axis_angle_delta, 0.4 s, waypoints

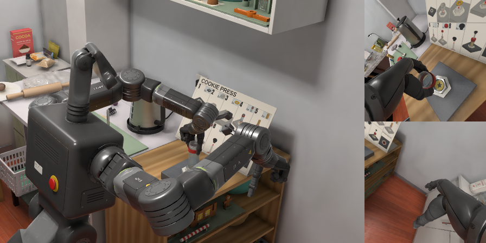R 370 -468 330, 0 0 -100, 100 0 0, 96, tips 15 -12 123, 23 106 124, 6 106 125, -10 40 66, -21 39 60. L 548 14 152, 1 1 -100, -28 -96 -1, 43, tips 17 -17 124, 24 -75 125, 6 -74 125, -10 -43 56, -22 -42 50. Base. Camera -555 -1137 1114, 59 66 -47, 76 -65 4

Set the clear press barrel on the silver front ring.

right position: 0.0 0.0 0.0; thumb: 0.0 0.0 0.0; index: -0.1 0.0 0.0; middle: -0.1 0.0 0.0; ring: 0.0 0.0 0.0; little: 0.0 0.0 0.0
left position: 0.1 0.1 -0.3; rotation: 0.01 0.00 -1.00 54.2; gripper: 2.9; thumb: 0.1 -2.9 -0.8; index: -0.1 1.5 -0.3; middle: 0.0 1.3 -0.4; ring: 0.0 0.0 0.0; little: 0.1 0.1 0.0
base: 0.0 0.0 0.0
